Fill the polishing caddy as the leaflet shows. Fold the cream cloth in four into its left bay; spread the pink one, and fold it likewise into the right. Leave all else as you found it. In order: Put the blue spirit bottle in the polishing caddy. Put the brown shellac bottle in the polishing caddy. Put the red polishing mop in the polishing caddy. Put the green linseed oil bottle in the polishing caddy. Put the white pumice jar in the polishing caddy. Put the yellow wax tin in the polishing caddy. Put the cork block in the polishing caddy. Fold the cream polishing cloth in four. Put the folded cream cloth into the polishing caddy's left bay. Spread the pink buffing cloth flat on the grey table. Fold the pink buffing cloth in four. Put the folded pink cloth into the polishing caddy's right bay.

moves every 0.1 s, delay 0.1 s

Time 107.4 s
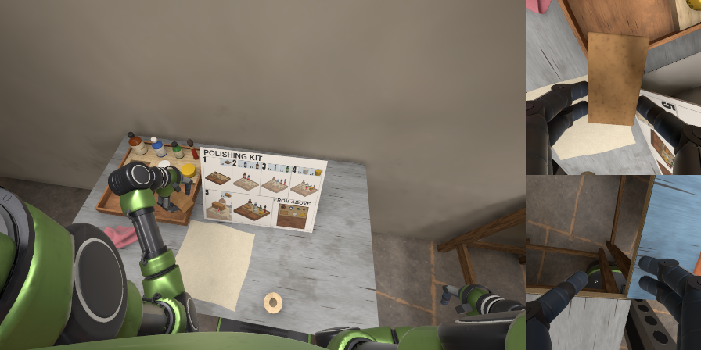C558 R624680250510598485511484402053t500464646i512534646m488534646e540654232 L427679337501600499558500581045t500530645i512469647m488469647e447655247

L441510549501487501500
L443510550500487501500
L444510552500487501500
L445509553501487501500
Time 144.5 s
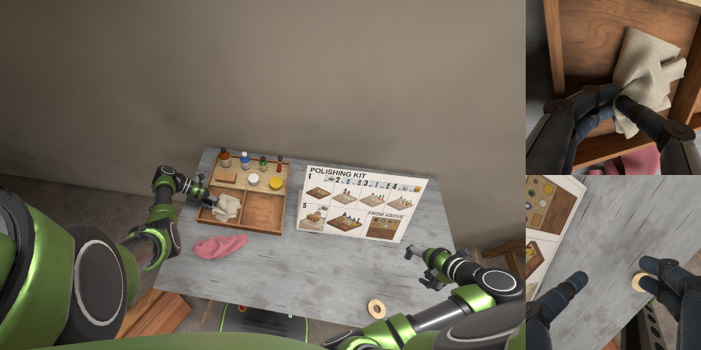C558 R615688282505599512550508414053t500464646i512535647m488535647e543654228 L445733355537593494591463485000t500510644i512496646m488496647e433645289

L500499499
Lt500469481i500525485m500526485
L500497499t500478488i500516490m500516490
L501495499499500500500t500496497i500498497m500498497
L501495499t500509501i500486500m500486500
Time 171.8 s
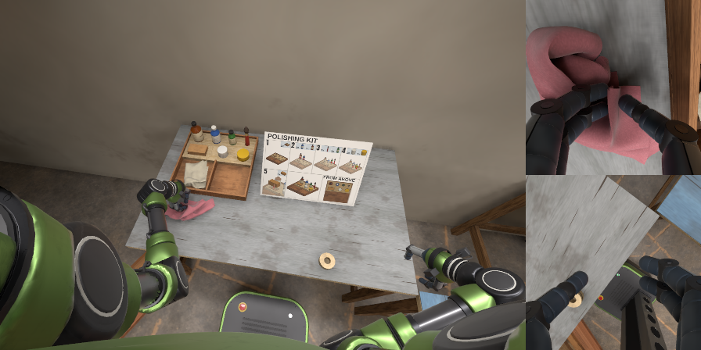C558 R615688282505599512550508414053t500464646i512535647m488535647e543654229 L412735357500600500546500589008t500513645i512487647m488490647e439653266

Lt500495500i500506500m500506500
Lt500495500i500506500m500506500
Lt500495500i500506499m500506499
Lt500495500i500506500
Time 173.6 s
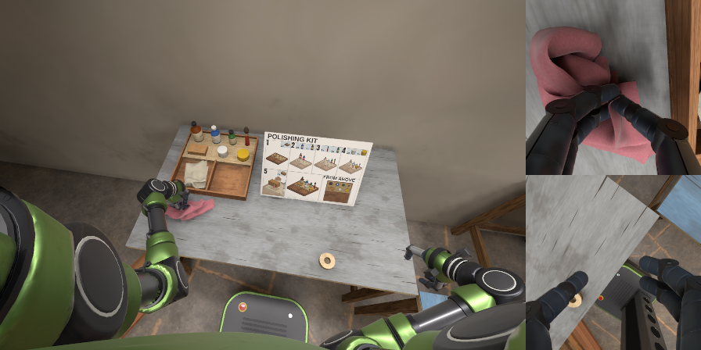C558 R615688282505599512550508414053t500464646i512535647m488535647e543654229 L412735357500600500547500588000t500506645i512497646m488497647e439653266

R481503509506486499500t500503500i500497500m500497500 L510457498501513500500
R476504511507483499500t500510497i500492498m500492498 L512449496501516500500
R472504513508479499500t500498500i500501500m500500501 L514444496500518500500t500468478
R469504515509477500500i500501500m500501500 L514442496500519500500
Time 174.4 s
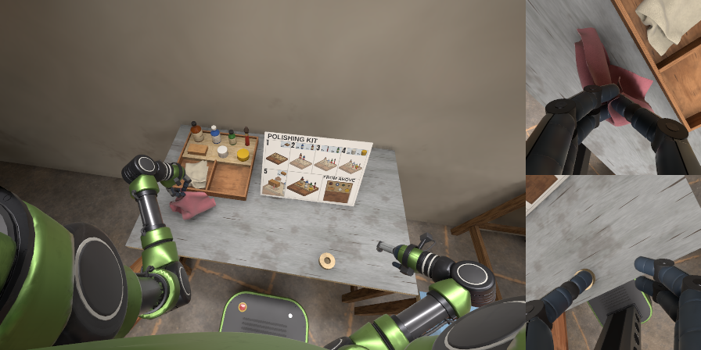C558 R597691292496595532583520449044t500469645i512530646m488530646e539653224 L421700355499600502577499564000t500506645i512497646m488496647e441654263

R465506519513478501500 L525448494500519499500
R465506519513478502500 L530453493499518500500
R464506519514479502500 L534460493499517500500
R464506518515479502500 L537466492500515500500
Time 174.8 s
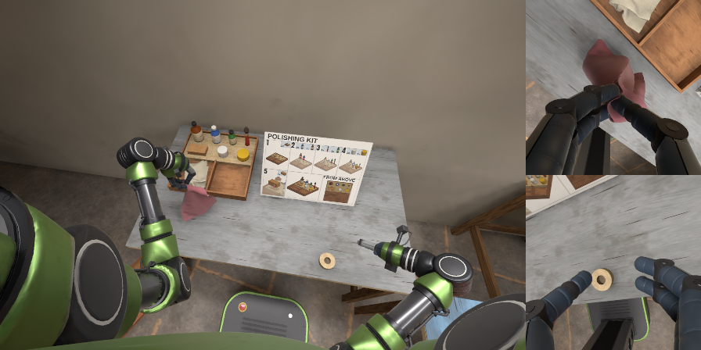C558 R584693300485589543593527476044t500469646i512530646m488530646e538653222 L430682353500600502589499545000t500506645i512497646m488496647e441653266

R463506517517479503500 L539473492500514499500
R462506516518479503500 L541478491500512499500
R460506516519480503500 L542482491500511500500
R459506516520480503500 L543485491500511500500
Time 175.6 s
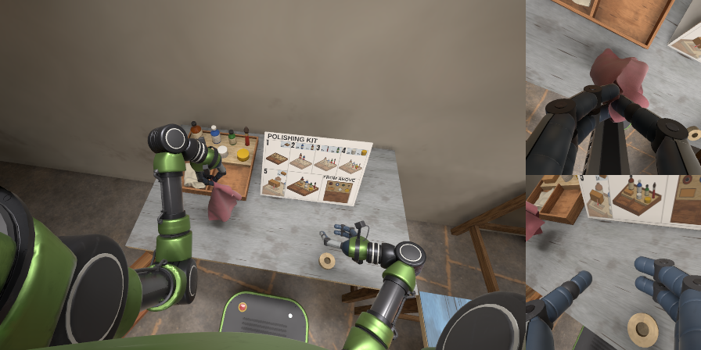C558 R555697313453562563588529537044t500469646i512530646m488530646e542653218 L459668348500600503599499517000t500506645i512497646m488496647e445653267

R458509517521482506500 L544487490500510500500
R458510517521482506500 L544488491500511500500
R459512517520482506500 L544488491500511499500
R460514517520482506500 L543488491500510499500
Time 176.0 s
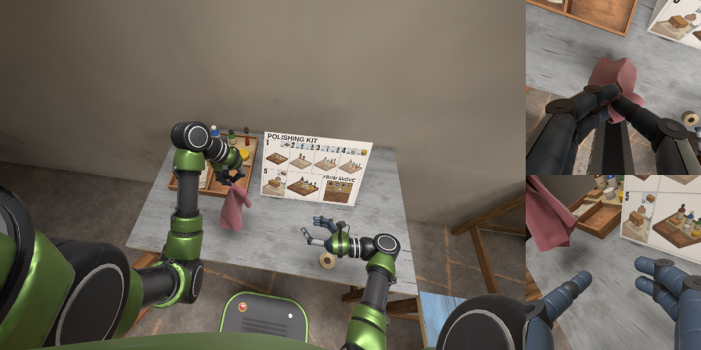C558 R539700319435542564575522562044t500469646i512530646m488530646e548654222 L475664345500600503600500504000t500506645i512497647m488496647e448653269

R464518517518483505500 L543487490500510499500
R469520516516484503500 L543487490500510500500
R474521514513486502500 L543487490500511500500
R478519512512488501500 L542488490500510499500
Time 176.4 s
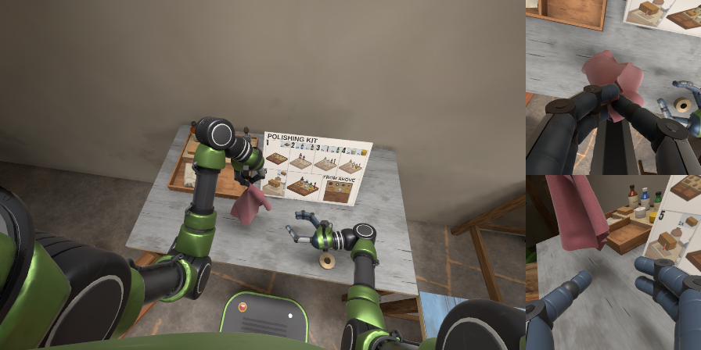C558 R526706325421524556560510579044t500469646i512530646m488530646e555655233 L490659342500600503600500492000t500506645i512497647m488496647e452652272

R481517509510490500500 L538489491500509499500
R485515507508491499500 L531491492500507499500
R490510503 L519493495500505500500
R495504501502497499500
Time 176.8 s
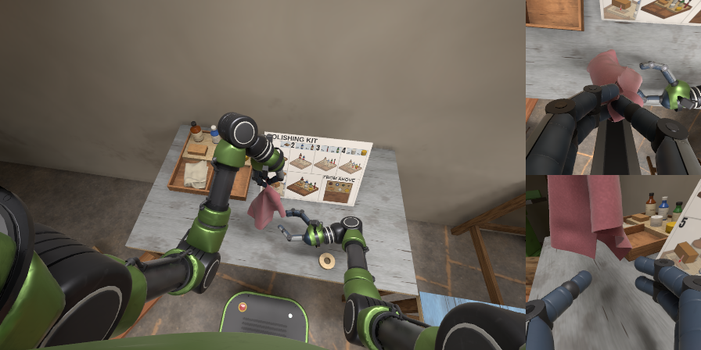C558 R520712328414517549549501587044t500469646i512530646m488530646e558654246 L503656339501600503598500482000t500506645i512497647m488496647e456651276

L502498498
hold
L500500499500500499500
hold
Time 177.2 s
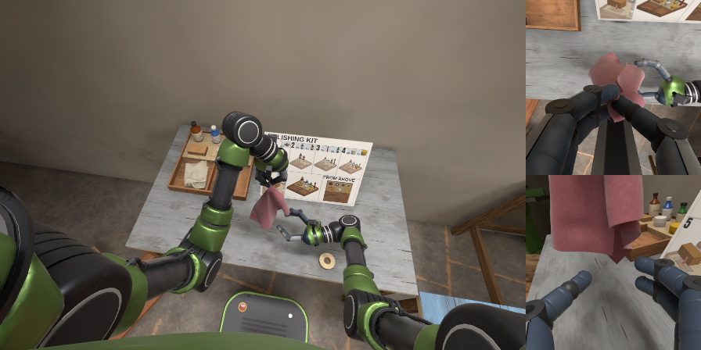C558 R519713329414517547548500588044t500469646i512530646m488530646e559653249 L504655339501600503598500480000t500506645i512497647m488496647e458650277

hold
L499499499
hold
hold
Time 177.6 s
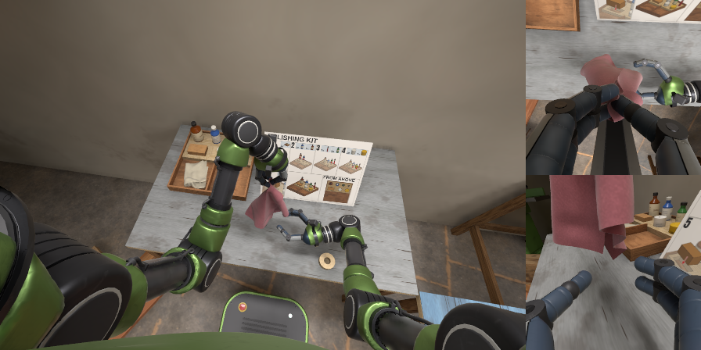C558 R519713329414517547548500588044t500469646i512530646m488530646e559653249 L504655339501600503598499480000t500506645i512497647m488496647e458650277

hold
R500500499
hold
hold
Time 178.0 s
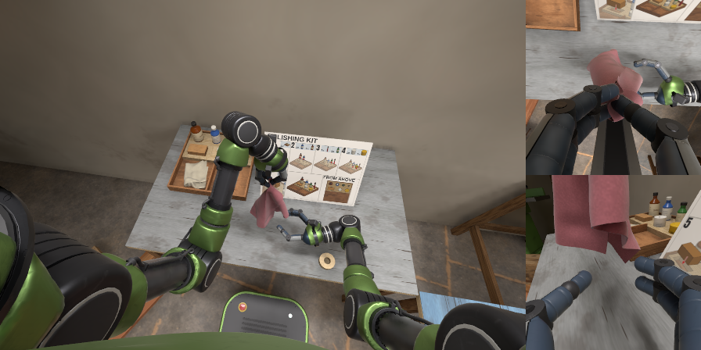C558 R519713329414517547548500588044t500469646i512530646m488530646e559653249 L504655339501600503598499480000t500506645i512497647m488496647e458650277

hold
hold
hold
hold
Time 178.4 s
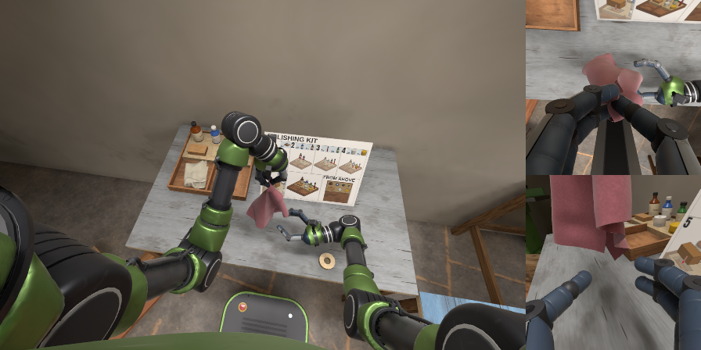C558 R519713329414517547548500588044t500469646i512530646m488530646e559653249 L504655339501600503598499480000t500506645i512497647m488496647e457650277

hold
hold
hold
hold
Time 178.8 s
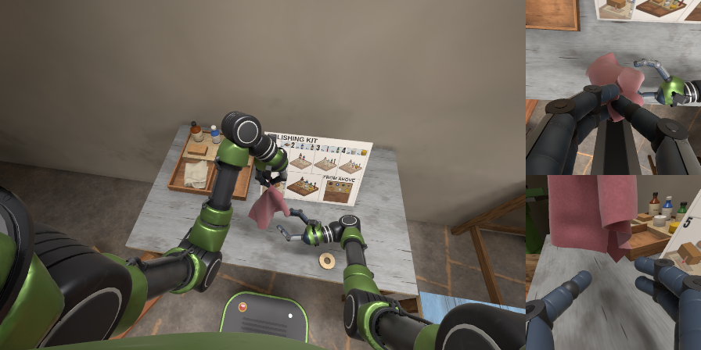C558 R519713329414517547548500588044t500469646i512530646m488530646e559653249 L504655339501600503598499480000t500506645i512497647m488496647e458650277

hold
hold
hold
hold
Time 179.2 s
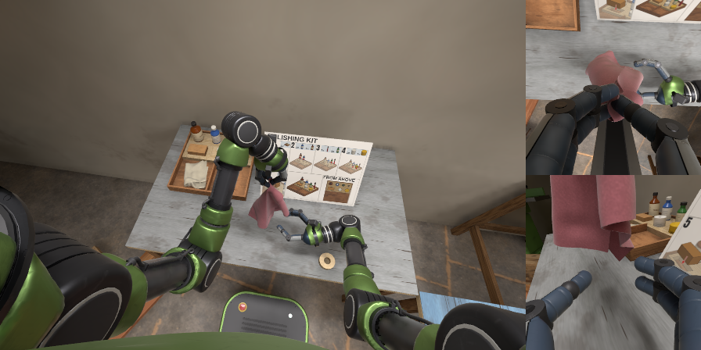C558 R519713329414517547548500588044t500469646i512530646m488530646e559653249 L504655339501600503598499480000t500506645i512497647m488496647e458650277

hold
hold
hold
hold
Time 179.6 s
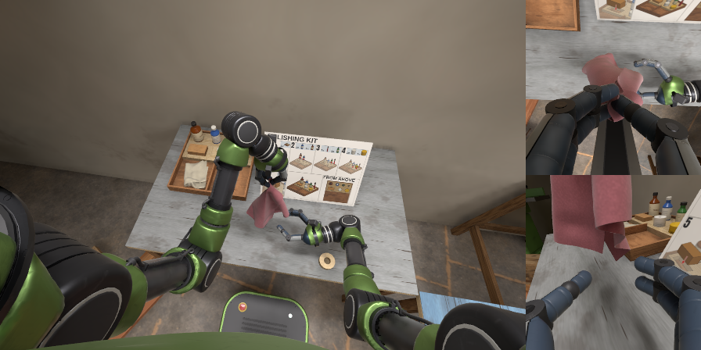C558 R519713329414517547548500588044t500469646i512530646m488530646e559653249 L504655339501600503598499480000t500506645i512497647m488496647e458650277

hold
hold
hold
hold
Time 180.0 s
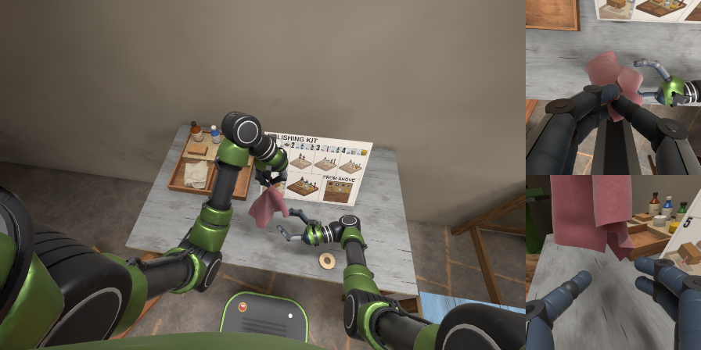C558 R519713329414517547548500588044t500469646i512530646m488530646e559653249 L504655339501600503598499480000t500506645i512497647m488496647e458650277

hold
hold
hold
hold
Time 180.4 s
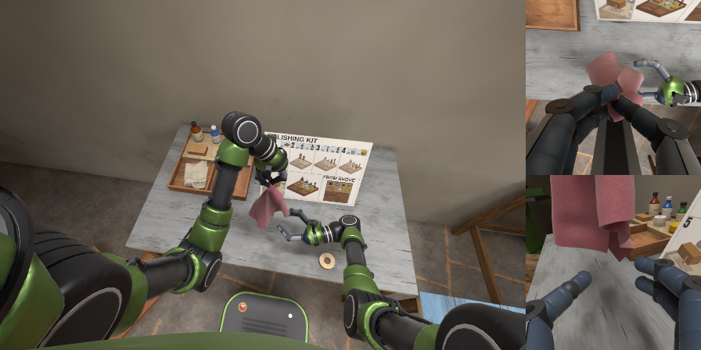C558 R519713329414517547548500588044t500469646i512530646m488530646e559653249 L504655339501600503598499480000t500506645i512497647m488496647e458650277

hold
hold
hold
hold
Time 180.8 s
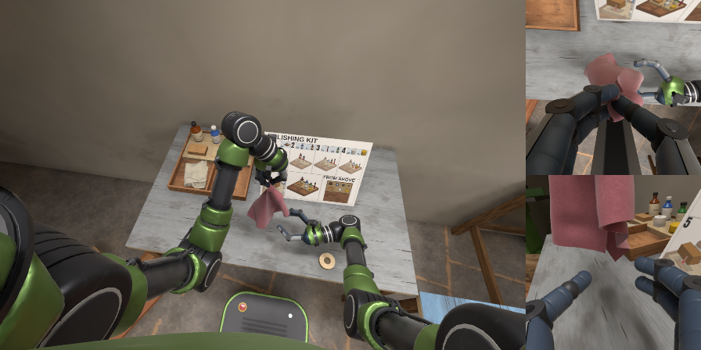C558 R519713329414517547548500588044t500469646i512530646m488530646e559653249 L504655339501600503598499480000t500506645i512497647m488496647e458650277

hold
hold
hold
hold
hold
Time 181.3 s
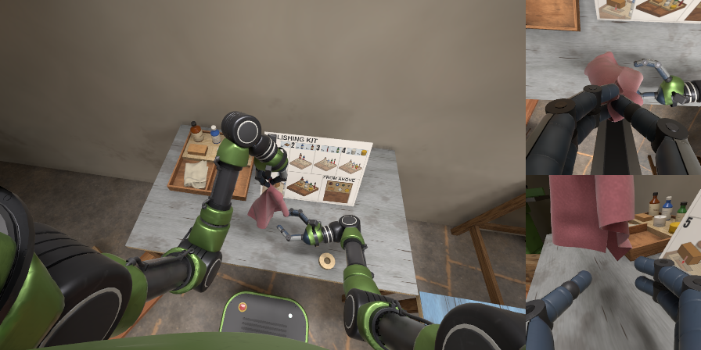C558 R519713329414517547548500588044t500469646i512530646m488530646e559653249 L504655339501600503598499480000t500506645i512497647m488496647e458650277

hold
hold
hold
R491500506
R482501513
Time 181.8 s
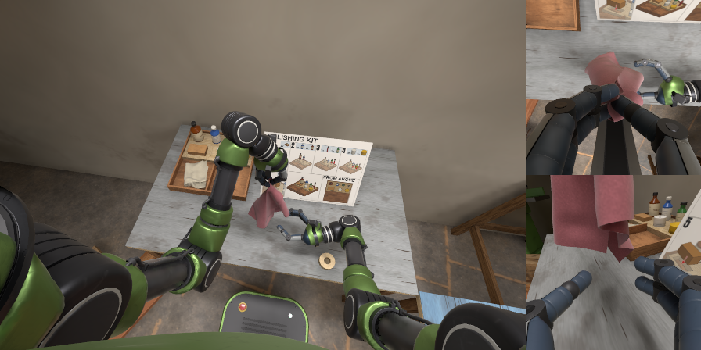C558 R519713329414517547548500588044t500469646i512530646m488530646e559653249 L504655339501600503598499480000t500506645i512497647m488496647e458650277

R475502519
R473504520
R473504519
R473504517
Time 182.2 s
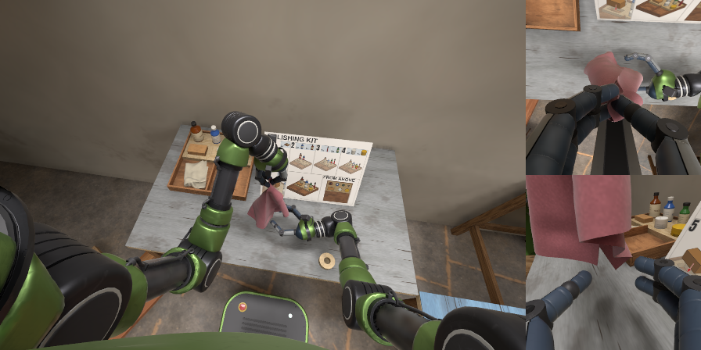C558 R512714334414517547548500588044t500469646i512530646m488530646e558652255 L504655339501600503598499480000t500506645i512497647m488496647e457650277

R475503514
R478503511
R485502507
hold
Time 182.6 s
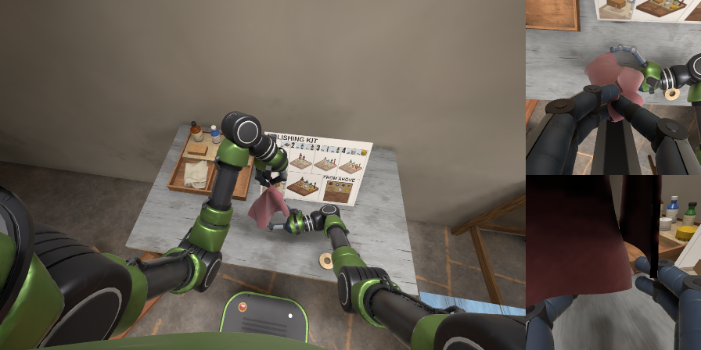C558 R503715340414517547548500588044t500469646i512530646m488530646e556650263 L504655339501600503598499480000t500506645i512497647m488496647e458650276

hold
hold
hold
hold
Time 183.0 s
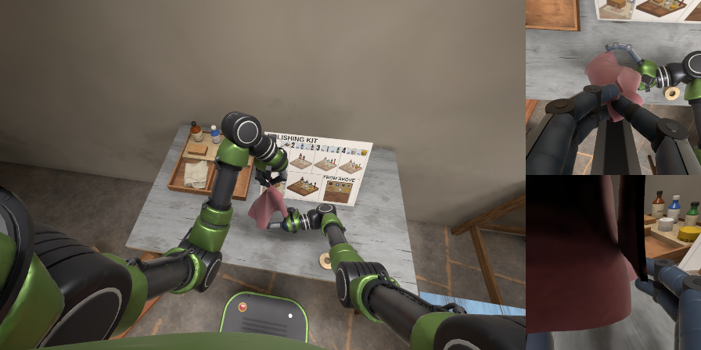C558 R501716341414517548548500588044t500469646i512530646m488530646e556649265 L504655339501600503598499480000t500506645i512497647m488496647e458650276

Rt500505500i500495500m500495500
hold
Rt500505500
Rt500505500i500496500m500495500
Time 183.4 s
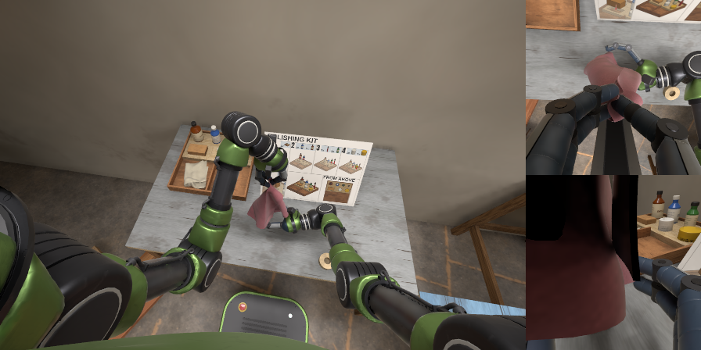C558 R501716341414517547548500588038t500472646i512527646m488527646e556649265 L504655339501600503598499480000t500506645i512497647m488496647e458650276

Rt500505500i500496500m500496500
Rt500505500i500496500m500496500
Rt500505500i500496500m500496500
Rt500505500i500496500m500496500
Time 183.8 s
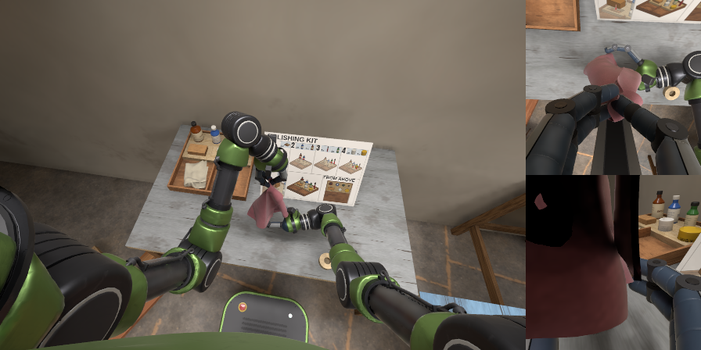C558 R501716341414517547548500588028t500478646i512523646m488523646e556649265 L504655339501600503598499480000t500506645i512497647m488496647e458650276

Rt500505500i500496500m500496500
Rt500505500i500496500m500496500
Rt500505500i500496500m500496500
Rt500505500i500496500m500496500
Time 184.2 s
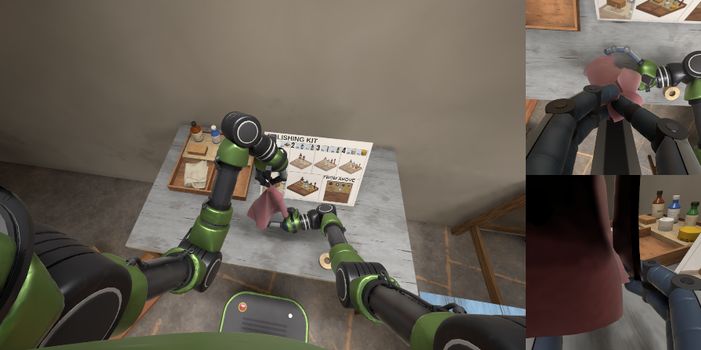C558 R501716341414517547548500588017t500484646i512518646m488518646e556649265 L504655339501600503598499480000t500506645i512497647m488496647e458650276

Rt500505500i500496500m500496500
Rt500505500i500496500m500496500
Rt500505500i500496500m500496500
Rt500505500i500496500m500495500
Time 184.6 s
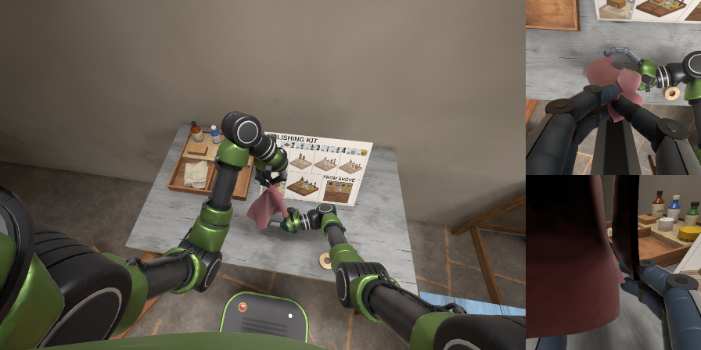C558 R501716341414517547548500588007t500489646i512514646m488514646e556649265 L504655339501600503598499480000t500506645i512497647m488496647e458650276

Rt500505500i500496500
Rt500505500i500496500m500495500
Rt500505500i500496500m500495500
Ri500495500m500495500
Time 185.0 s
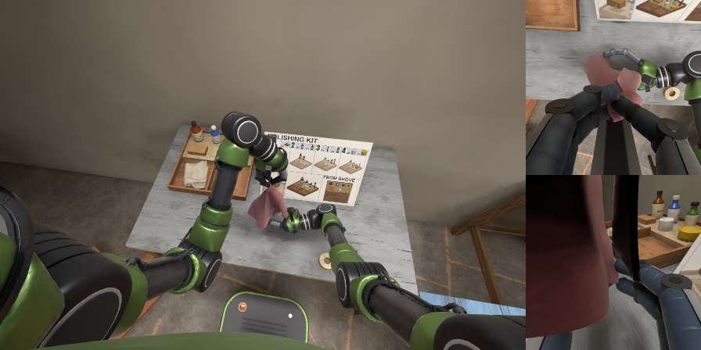C558 R501716341414517547548500588000t500495646i512510646m488509647e556649265 L504655339501600503598499480000t500506645i512497647m488496647e458650276

Ri500495500m500494500
Rt500503499i500494499m500493499
Ri500493499m500492499
Rt500504498i500494499m500495498
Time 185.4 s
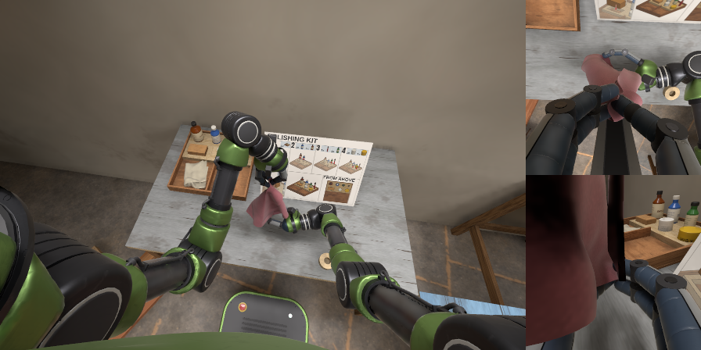C558 R501716341414517547548500588000t500495647i512508648m488507648e556649265 L504655339501600503598499480000t500506645i512497647m488496647e458650276

Rt500515492i500489495m500488494
Rt500527483i500480489m500479488
Rt500536474i500472483m500470482
hold
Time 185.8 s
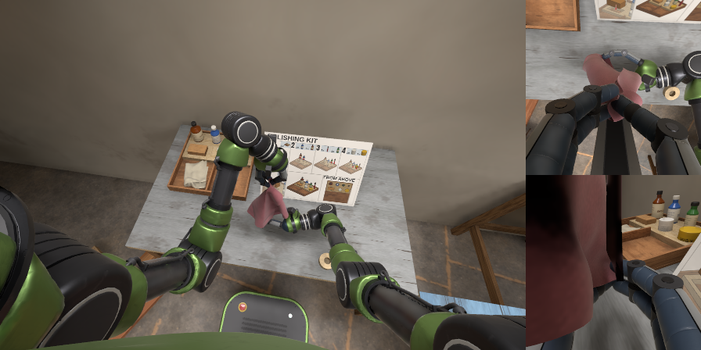C558 R501716341414517547548500588000t500497646i512505647m488505647e556649265 L504655339501600503598499480000t500506645i512497647m488496647e458650276

Rm500472483
Rt500532477
hold
hold
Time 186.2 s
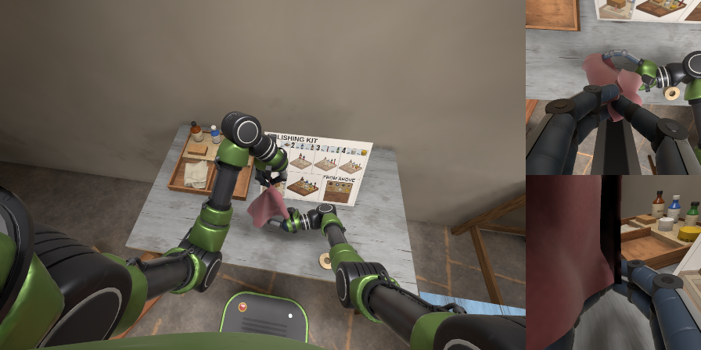C558 R501716341414517547548500588000t500498645i512505647m488504647e556649265 L504655339501600503598499480000t500506645i512497647m488496647e458650276

hold
hold
hold
hold
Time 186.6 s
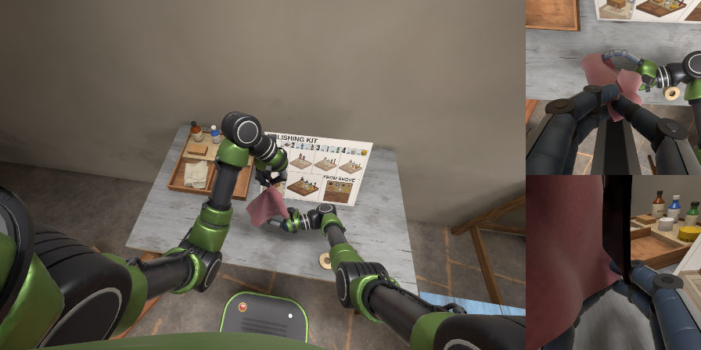C558 R501716341414517547548500588000t500498645i512505647m488504647e556649265 L504655339501600503598499480000t500506645i512497647m488496647e458650276

hold
hold
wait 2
R503498499506501499500 L494498501500498498500
R506495500512501497500 L487496504499496496500
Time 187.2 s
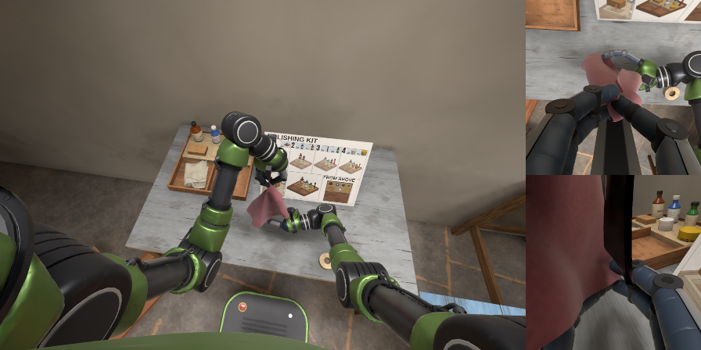C558 R501716341414517547548500588000t500498645i512505647m488504647e556649265 L504655339501600503598499480000t500506645i512497647m488496647e458650276

R510491500521502494500 L478494507498494493500
R513487501529502492500 L471492510496492492500
R516483501536502490500 L465493512493491490500
R518480502540501489500 L462494513492490490500
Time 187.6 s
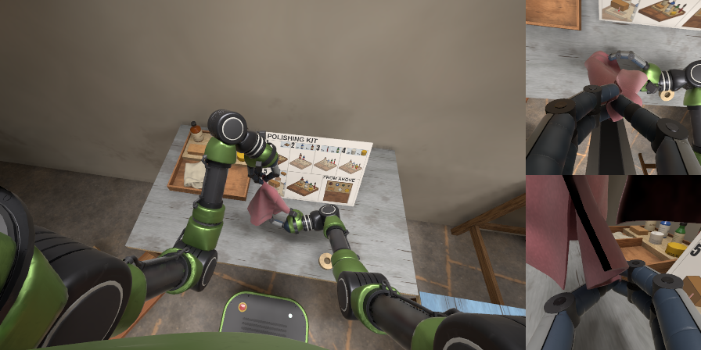C558 R504713342415512552549478584000t500498645i512505647m488504647e556651258 L498654341508600501599492487000t500506645i512497647m488497647e454651277

R517477502542501487500 L461497514491490490500
R517475502543500486500 L461500514490490491500
R516473502543499485500 L463503513489490491500
R516472502543499484500 L464505512489491491500
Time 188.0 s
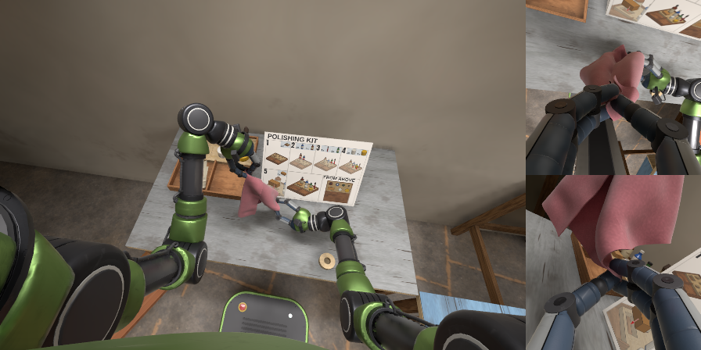C558 R511706343417497555543434561000t500499645i512505647m488504647e557654248 L485652346521597492598479501000t500506645i512497647m488497647e449650279

R515471503542499482500 L467508511489491492500
R513470502542498481500 L470510510488492493500
R512468502542498480500 L473513509487493494500
R512467502541498479500 L476516509487494494500
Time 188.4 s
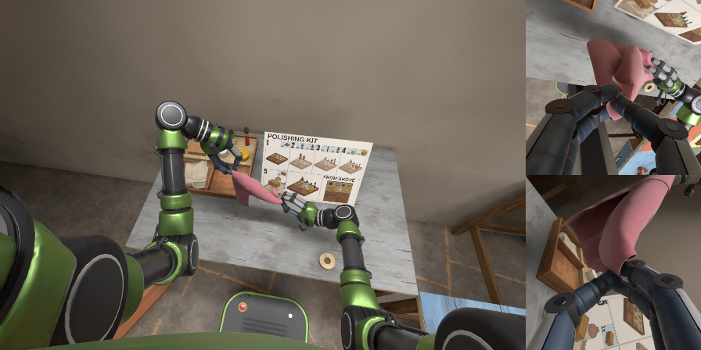C558 R516695344414488549524405519000t500499645i512505647m488504647e556654240 L473655350533593481594470515000t500506645i512497647m488497647e444649282

R511467501540498478500 L480519508487495494500
R510466501540498477500 L484520507486495494500
R509465501539498475500 L488520506486496494500
R508464501539499474500 L492521504486496494500
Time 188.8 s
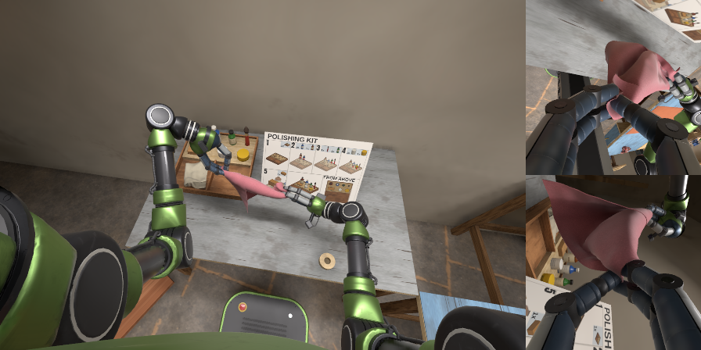C558 R520682345408491539494407465000t500499644i512505647m488504647e555655232 L465662354542584467590466528000t500506645i512497647m488497647e440647286

R507463500538500473500 L496522503486494494500
R506463499537501472500 L499522502487493494500
R505462499536501472500 L504522501487491493500
R504462499535502471500 L507521499487490493500t500469479i500525484m500527483
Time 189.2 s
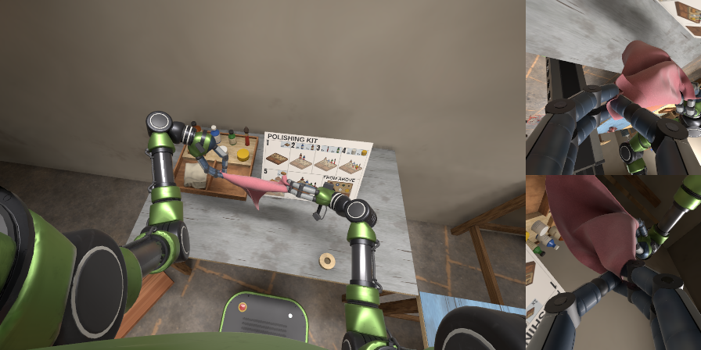C558 R522672345407503537470433431000t500499644i512505647m488504647e554655227 L464669355550575457585465538000t500506645i512497647m488497647e438646288

R502463499532503472500 L510519498488489493500t500481487i500514491m500516490
R501467498529504474500 L511516498490490494500t500505498i500491498m500492498
R501473498523504479500 L511512498492492495500t500523501i500476500m500480499
R501479498517504484500 L511509497493493496500t500527502i500475500m500473500
